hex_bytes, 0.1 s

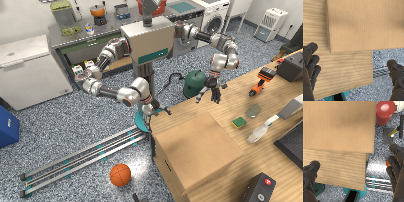R 16 729 466, 38 90 -20, -82 23 -53, 123, tips 0 -71 145, 23 70 146, 0 70 147, -23 70 147. L 309 741 610, -17 86 -48, -89 -34 -31, 123, tips 0 71 145, 23 -70 147, 0 -70 146, -23 -69 147. Base. Camera 2015, -3 77 64, 100 3 0

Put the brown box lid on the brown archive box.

done
